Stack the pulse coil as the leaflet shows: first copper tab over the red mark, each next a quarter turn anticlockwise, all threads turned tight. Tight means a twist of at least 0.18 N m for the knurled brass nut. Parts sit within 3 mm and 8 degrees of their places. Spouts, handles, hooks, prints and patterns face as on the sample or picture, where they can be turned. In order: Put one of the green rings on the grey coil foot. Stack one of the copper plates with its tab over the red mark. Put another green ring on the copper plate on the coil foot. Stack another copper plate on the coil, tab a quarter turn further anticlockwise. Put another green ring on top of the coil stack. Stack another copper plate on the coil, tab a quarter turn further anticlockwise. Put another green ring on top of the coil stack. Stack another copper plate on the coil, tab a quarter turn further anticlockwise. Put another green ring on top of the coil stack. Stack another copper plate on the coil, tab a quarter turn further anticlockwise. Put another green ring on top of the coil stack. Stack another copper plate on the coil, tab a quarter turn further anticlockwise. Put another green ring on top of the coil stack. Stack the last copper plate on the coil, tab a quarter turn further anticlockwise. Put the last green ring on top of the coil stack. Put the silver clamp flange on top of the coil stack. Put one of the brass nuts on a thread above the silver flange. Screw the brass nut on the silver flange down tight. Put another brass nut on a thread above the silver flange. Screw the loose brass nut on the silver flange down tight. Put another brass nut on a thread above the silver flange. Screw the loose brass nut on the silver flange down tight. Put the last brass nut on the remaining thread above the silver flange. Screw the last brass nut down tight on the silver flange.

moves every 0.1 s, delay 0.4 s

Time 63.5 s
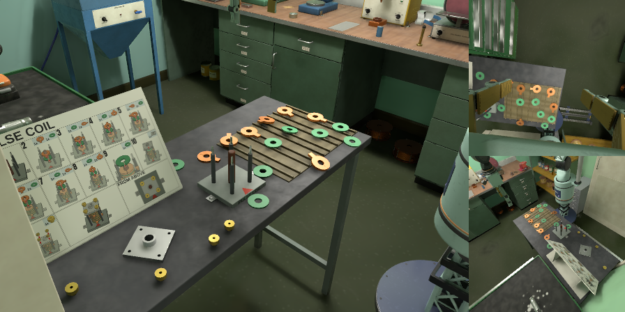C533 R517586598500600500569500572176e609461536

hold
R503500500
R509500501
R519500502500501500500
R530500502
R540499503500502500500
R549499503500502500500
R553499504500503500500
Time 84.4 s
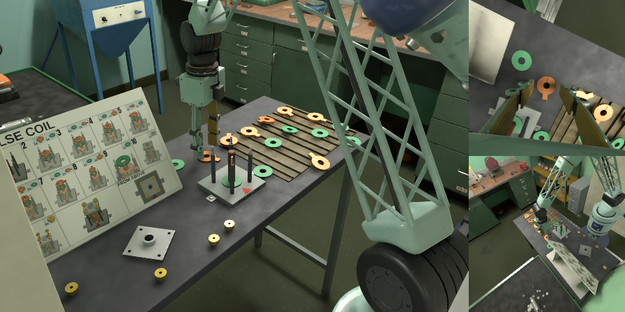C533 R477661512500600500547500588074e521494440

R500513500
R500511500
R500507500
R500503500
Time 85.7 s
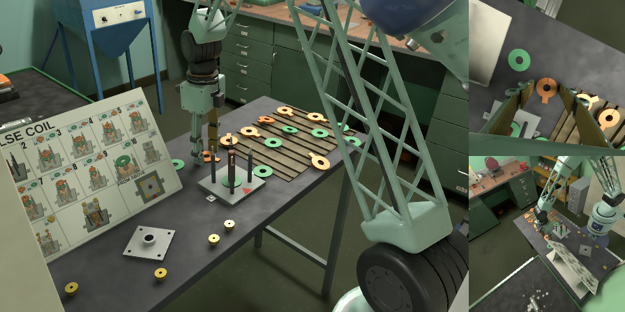C533 R477666512500600500547500589073e520496443

hold
hold
R500499500
R500495500
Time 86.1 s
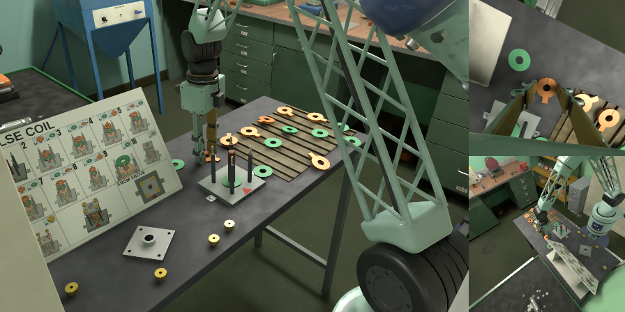C533 R477666512500600500547500589057e520496443

R500488500
R500477500
R500467500
R501458498500501500500
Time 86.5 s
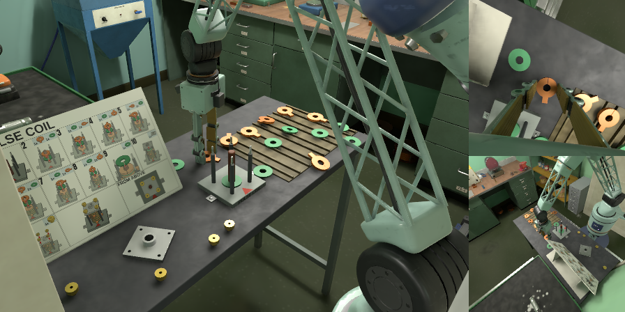C533 R477666512500600500547500589056e520496443

R503454494500502500500
R508454486500503500500
R512456478499504499500
R517462469499507499500
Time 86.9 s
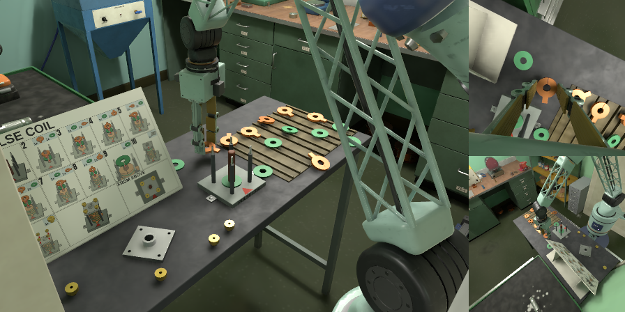C533 R477655512500600500547500588056e522492438

R521471462499508499500
R524482457498509499500
R524492456498509499500
R523501459498509499500
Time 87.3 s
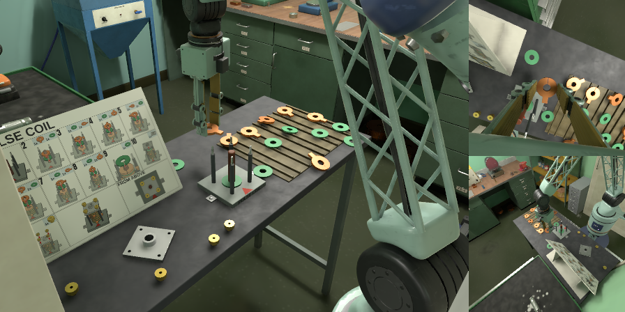C533 R481636505500600501552499586056e530483425

R520506464498508499500
R515512473498506499500
R510514481498504499500
R506511490498502499500
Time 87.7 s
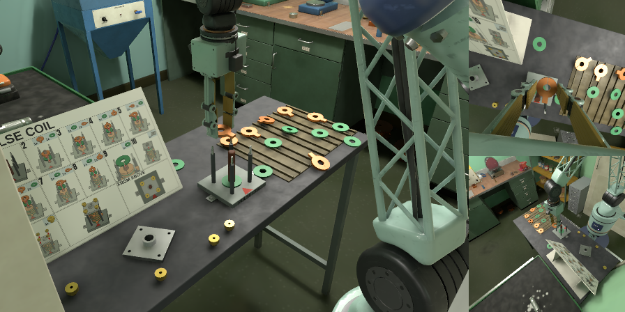C533 R491630487500600502563499578056e540473408

R502505496
R500502500
R500501500
hold
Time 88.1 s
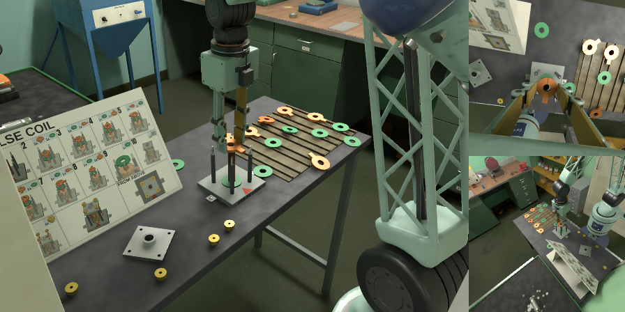C533 R497634476500600501569500573056e544471401

hold
hold
R500501500
R500503500
